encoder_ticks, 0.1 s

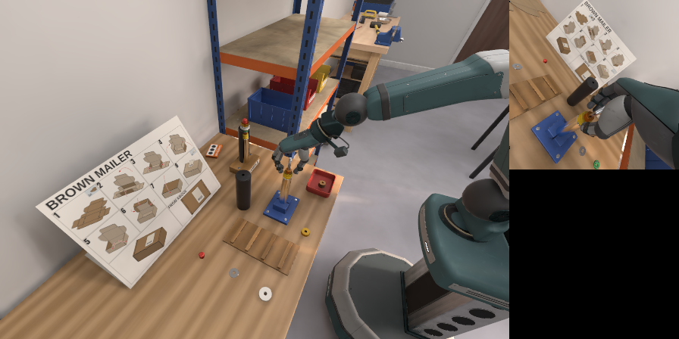R joints -9 9 106 26 1, 598 101 972, 2 1 -100, 99 14 2, 28, tips 15 25 124, 24 68 126, 7 68 126. Torso joints 486. Base. Camera 526 598 1440, 24 -68 -70, -93 -36 3
1946,2156,3258,2342,2060,28,15,25,124,24,68,126,7,68,126,486,0,0,2048

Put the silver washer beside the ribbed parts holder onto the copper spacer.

1946,2153,3254,2349,2060,28,15,25,124,24,69,126,7,69,126,486,0,0,2048
